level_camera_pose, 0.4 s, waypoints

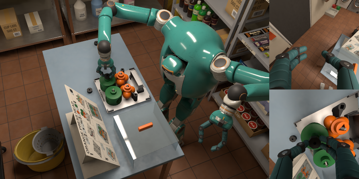R -127 1248 1062, 1 100 2, 100 -1 3, 26, tips 0 -21 145, 12 22 146, -12 22 147. L 330 997 492, -39 74 -55, -82 -1 57, 39, tips 0 29 146, 12 -27 147, -12 -27 147. Base. Camera 1376, 3 79 61, 100 -3 0
R468812516501600502600499503026t500500500i500500500m500500500 L583749373461574445418499557039t500500500i500500500m500500500 B500500500

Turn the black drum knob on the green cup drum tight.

R468812515501600502565501424011t500511497i500491497m500490497 L583749373461574445418499557040
